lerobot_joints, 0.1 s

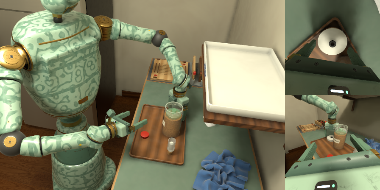R joints 50 33 -72 97 -46 25 -111, 449 51 1033, 16 98 -8, 96 -13 27, 110. L joints 77 53 -94 85 104 -83 -51, 492 342 901, 1 0 -100, 94 -33 1, 103. Torso joints 397. Base. Camera 959 -556 1761, -49 63 -60, 77 64 4
{"right_j1.pos": 49.5, "right_j2.pos": 33.0, "right_j3.pos": -71.8, "right_j4.pos": 97.0, "right_j5.pos": -46.1, "right_j6.pos": 25.1, "right_j7.pos": -111.1, "right_grip.pos": 100, "left_j1.pos": 76.6, "left_j2.pos": 52.6, "left_j3.pos": -94.3, "left_j4.pos": 84.8, "left_j5.pos": 104.1, "left_j6.pos": -83.1, "left_j7.pos": -50.8, "left_grip.pos": 93, "t1.pos": 396.8, "forward.pos": 0.0, "left.pos": 0.0, "turn_left.pos": 0.0}

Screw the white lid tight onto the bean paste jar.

{"right_j1.pos": 49.5, "right_j2.pos": 33.0, "right_j3.pos": -71.8, "right_j4.pos": 97.0, "right_j5.pos": -46.1, "right_j6.pos": 25.1, "right_j7.pos": -111.1, "right_grip.pos": 100, "left_j1.pos": 75.4, "left_j2.pos": 52.3, "left_j3.pos": -94.3, "left_j4.pos": 84.2, "left_j5.pos": 103.1, "left_j6.pos": -81.8, "left_j7.pos": -51.3, "left_grip.pos": 93, "t1.pos": 396.8, "forward.pos": 0.0, "left.pos": -0.1, "turn_left.pos": 0.0}
